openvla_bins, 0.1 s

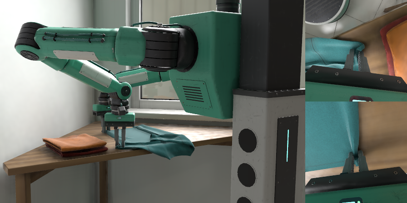R -211 131 1711, 0 99 12, -84 6 -54, 12. L -124 164 1436, 0 99 12, -100 0 2, 12. Base. Camera 347, 1 -99 -12

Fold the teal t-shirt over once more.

129 128 129 128 128 128 20 129 128 128 128 128 129 20 128 128 128
